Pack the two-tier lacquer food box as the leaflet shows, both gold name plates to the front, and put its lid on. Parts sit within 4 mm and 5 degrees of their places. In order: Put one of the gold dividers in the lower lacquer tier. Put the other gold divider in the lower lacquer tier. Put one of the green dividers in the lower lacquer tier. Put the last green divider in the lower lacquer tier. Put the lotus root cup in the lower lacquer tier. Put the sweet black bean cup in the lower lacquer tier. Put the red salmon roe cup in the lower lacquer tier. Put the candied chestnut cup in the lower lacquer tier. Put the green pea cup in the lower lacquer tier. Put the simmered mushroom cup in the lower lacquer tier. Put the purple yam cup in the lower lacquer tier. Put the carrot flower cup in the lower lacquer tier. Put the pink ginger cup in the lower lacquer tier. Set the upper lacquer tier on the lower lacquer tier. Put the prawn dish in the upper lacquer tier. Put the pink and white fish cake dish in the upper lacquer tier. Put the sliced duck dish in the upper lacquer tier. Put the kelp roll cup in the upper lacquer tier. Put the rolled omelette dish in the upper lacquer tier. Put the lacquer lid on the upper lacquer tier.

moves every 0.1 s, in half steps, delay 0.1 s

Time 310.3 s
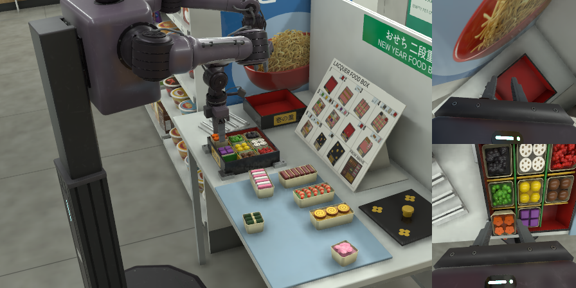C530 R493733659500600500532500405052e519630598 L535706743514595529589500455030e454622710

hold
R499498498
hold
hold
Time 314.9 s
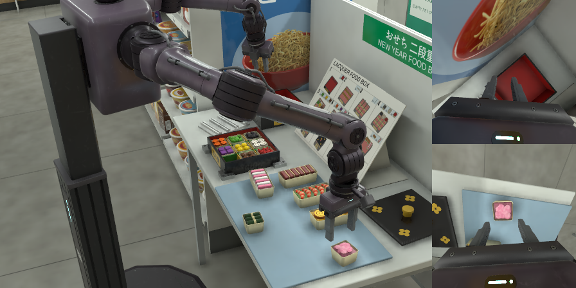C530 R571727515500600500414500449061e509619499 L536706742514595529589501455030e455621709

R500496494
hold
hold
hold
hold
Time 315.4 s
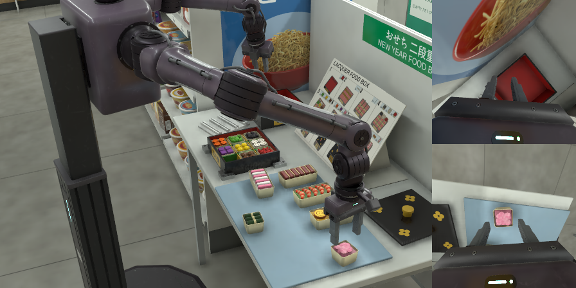C530 R572727513500600500414499450061e509619499 L536706742514595529589501455030e455621709

R497498503
R495498504
hold
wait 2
R499504503500502500500
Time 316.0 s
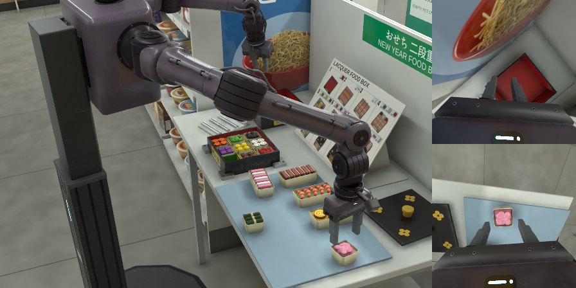C530 R572727514500600500414499450061e509619499 L535706742514595529589501455030e455621709

R499512503
R498516501500502500500
R498514501502502499500
R499514503502502499500
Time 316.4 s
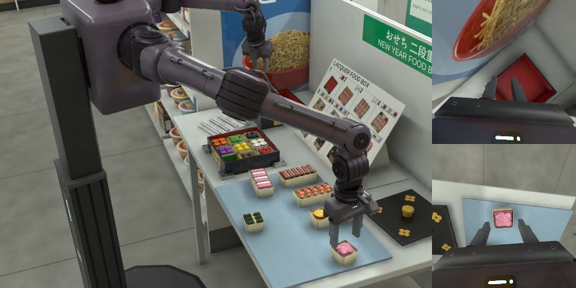C530 R572730514499600500413499451061e510620501 L536706742514595529589501455030e455621709

R498514501499504498500
R498514501
R496516501500500500497
R498514501500500500496
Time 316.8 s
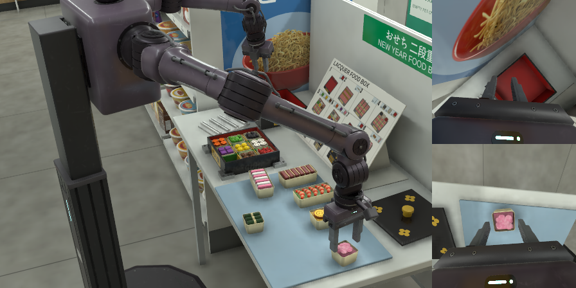C530 R572734514500600500412500453061e512621502 L535706742514595529589501455030e455621709

R498512501
R496508501500500500497
hold
R496496501500500500497
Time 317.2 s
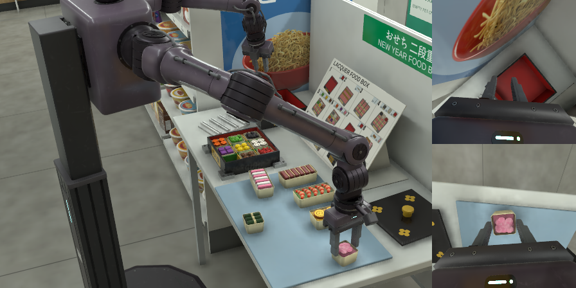C530 R572737514500600500412500452054e513622503 L536706742514595529589501455030e455621709

R498496501
hold
hold
hold
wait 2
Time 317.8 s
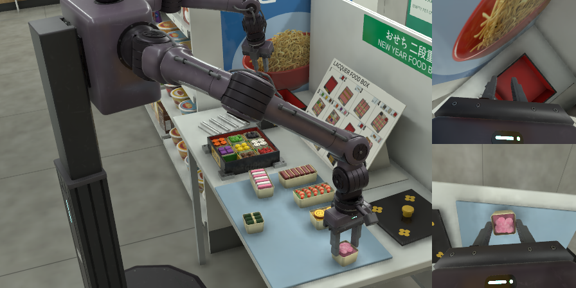C530 R572737514499600500412500452052e513622503 L536706742514595529589501455030e455621709

hold
R496472501
R495446504
R492426513499496498500
R481418527500488500500
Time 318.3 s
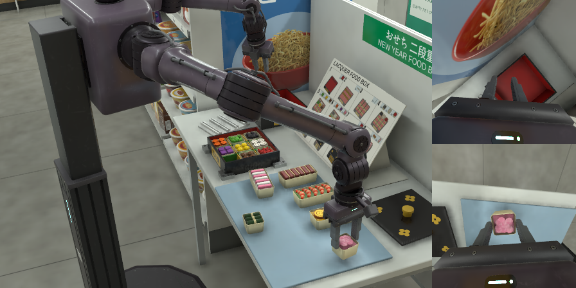C530 R572727515500600500413500451052e509619499 L536706742514595529589501455030e455621710

R465444555500478500500
R452476580500472500500
R446494590500470500500
R445498592500470500500
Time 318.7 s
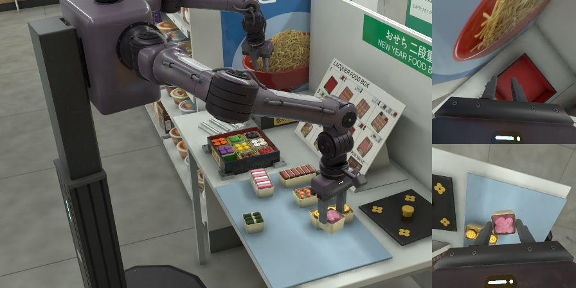C530 R562719530500600500424500435052e505618496 L535706742514595529589501455030e455621709

R444498591501470502500
R442498589501468502500e524496518
R444500589500468500500e530496522
R446498590502470499500e537496531
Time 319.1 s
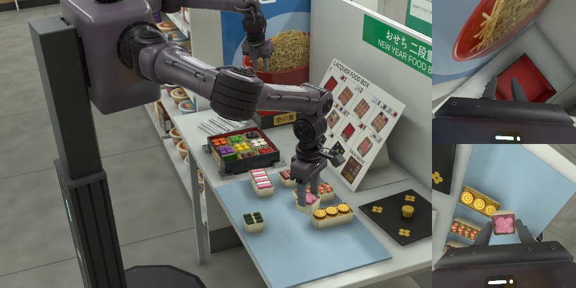C530 R550720550500600500442500419052e508617499 L535706742514595529589501455030e455621709

R444498591502470499500
R444498591500470500500
R444500591501468502500
R446498590500468500500
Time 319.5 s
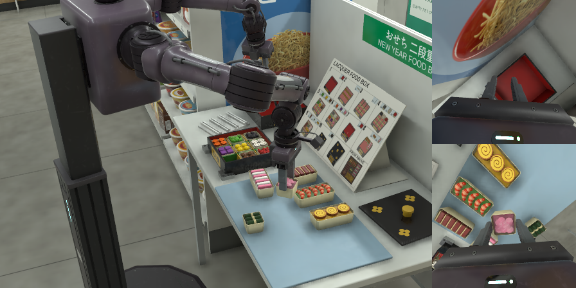C530 R538720571500600500463500407052e517617508 L535706742514595529589501455030e455621709

R444498591500470500500e554496571
R444498591500470500500
R444498591500470500500
R444498589501470502500
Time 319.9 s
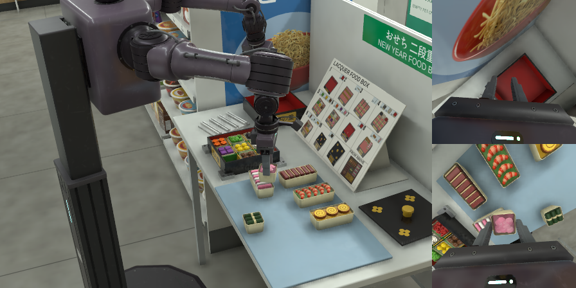C530 R526720591500600499486499401052e528618525 L535706742514595529589501455030e455621709

R446498590502468499500
R446498588502468499500e527504601
R446498588500470500500
R448498589500470500500
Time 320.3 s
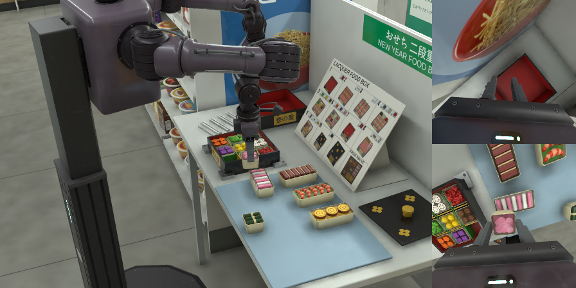C530 R514720611500600500510500401052e534619547 L535706742514595529589501455030e455621709

R448500587500470500500
R450502581500472500500
R461510558503480501500
R476516537503490501500
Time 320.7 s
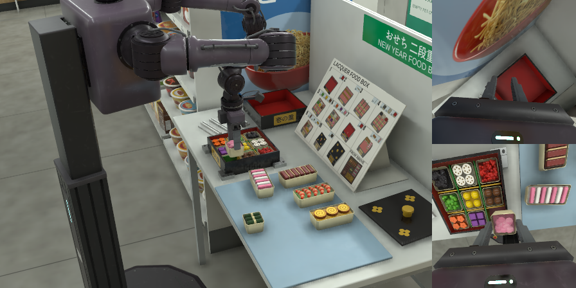C530 R504721628500600500530500405052e533622567 L535706743514595529589500455030e455621710

R488512514502496499500
hold
hold
hold
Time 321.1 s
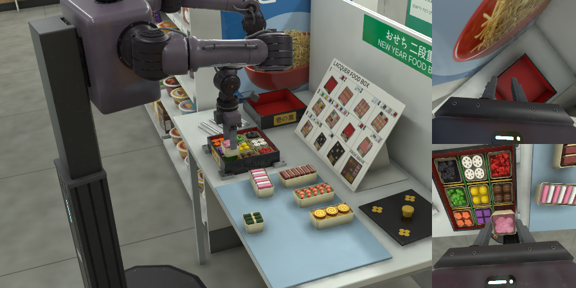C530 R502723630500600500532500405052e532623570 L535706742514595529589500455030e455621710

hold
hold
R501500497
hold
R501498496
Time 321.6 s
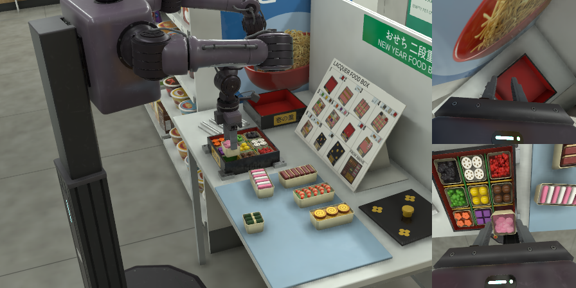C530 R503723630500600500532500405052e532623570 L535706742514595529589500455030e455621710

hold
hold
hold
R497504499e499494509
R497510499498498501500e497502511
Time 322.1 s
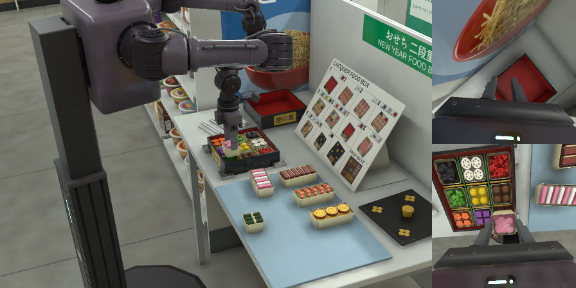C530 R503723630500600500532500405052e532623570 L535706742514595529589500455030e455621710

R498518501e497514509
R497526499e497514509
R499530496e496516508
R499532498
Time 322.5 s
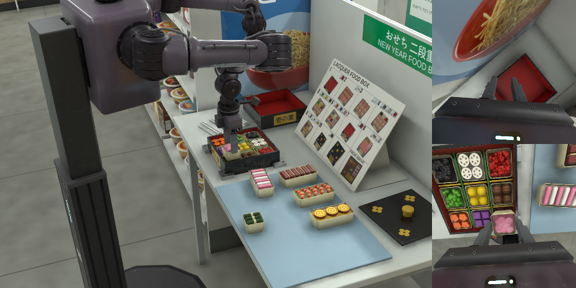C530 R503728630500600499532499405052e532626572 L535706742514595529589500455030e455621710

R499524498
R499514498502500499506
R497506499
hold
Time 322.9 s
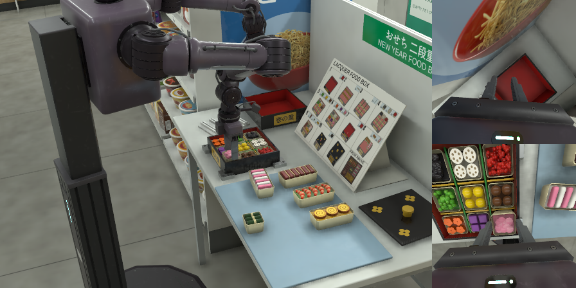C530 R503733630500600500532500405052e531628572 L535706743514595529589500455030e455621710

hold
hold
hold
hold
hold
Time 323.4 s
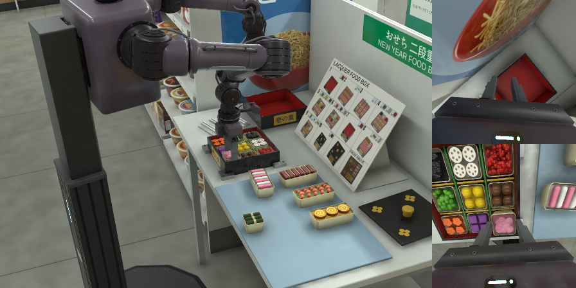C530 R503733630500600500532500405058e531628572 L535706742514595529589500455030e455621710

hold
hold
R504476492 L493504490498492501500
R512452486499500498500 L486510481496482501500
R534448467501502496500 L481514472496474501500
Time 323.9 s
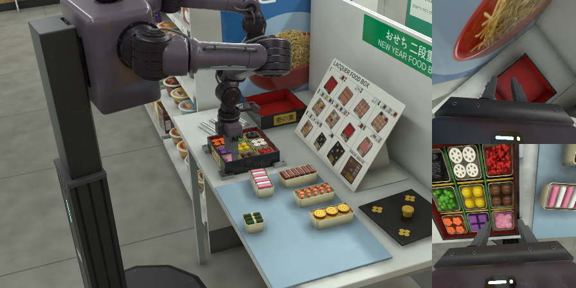C530 R504729629500600500532500405058e532625570 L535707741513595529591500459030e455622709

R558456444503502491500 L479516467494470502500
R571464432504500486500 L478520463492468502500
R576470426504498486503 L478520463492466502500
R576474428504500486500 L477520465492464502500
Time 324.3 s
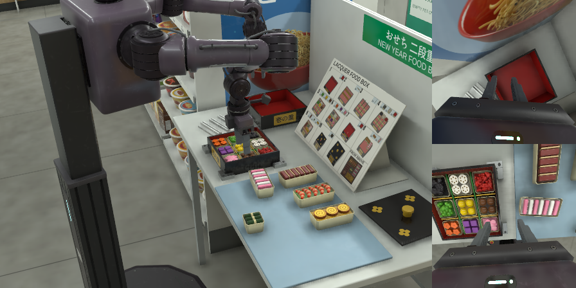C530 R517720617508600502532500405058e534618551 L531711735505596526598500482030e457625707

R577474430504500486500e487470410 L475522466492464500500e514512485
R577472430504500486500 L477522465492466500500e508516487
R576470428504500486504 L477520467492466500500e505522488
R574472429504500486500 L479520465491466499500
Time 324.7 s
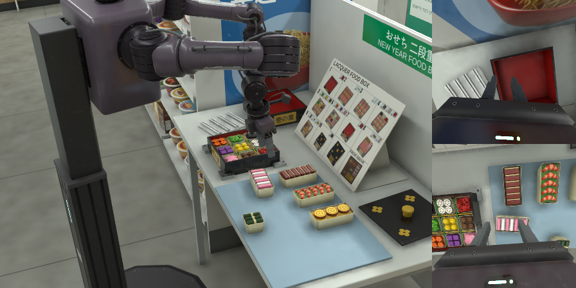C530 R535714602518598506532500405062e529612529 L526717727498598520600500509030e457629706

R575472431504500486500 L480518469493468498500
R575474431504500486500 L482516474496478499500
R570474434504500486500 L485512479496486499500
R553478448e471496459 L490506488
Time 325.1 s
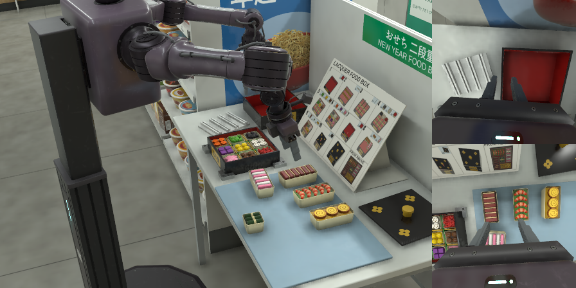C530 R552709586528595510532500405062e519613510 L523721721495599515596500529030e456632707

R537484463
R520492483499500498500
L496500501500500500500
hold
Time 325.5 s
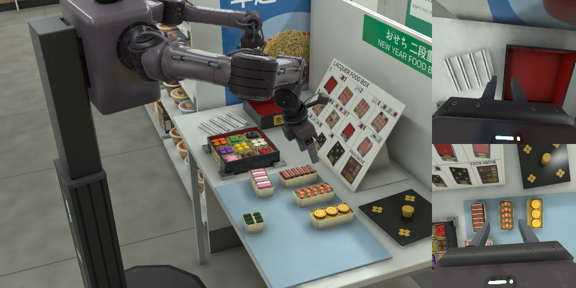C530 R559706579530595510532500405062e516612507 L523721720495599514595501531030e456632706

L496498499
hold
hold
R496498501
R495498504
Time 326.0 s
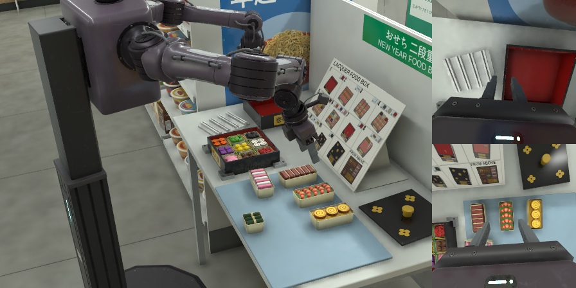C530 R559706580531595510532500405062e516612507 L522721720495599514595500531030e455632707

hold
hold
hold
L498518501
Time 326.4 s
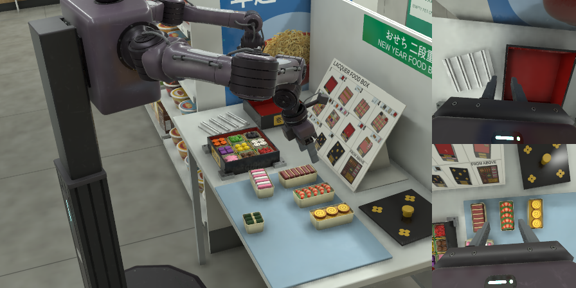C530 R559706580531595510532500405062e516612507 L522721720495599514595500531030e455632707

L499542503
L497558505
L494564508
L494554506499500498500
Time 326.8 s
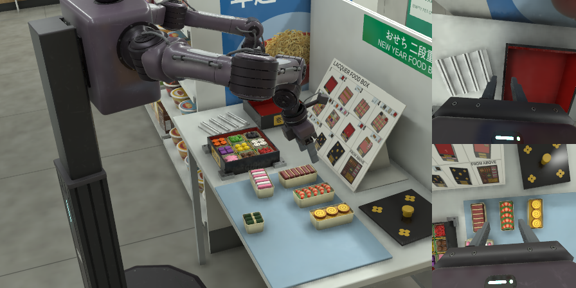C530 R559706580531595510532500405062e516612507 L523731721495599514595501531030e458638702

L493538504
L495518504
hold
L496498499
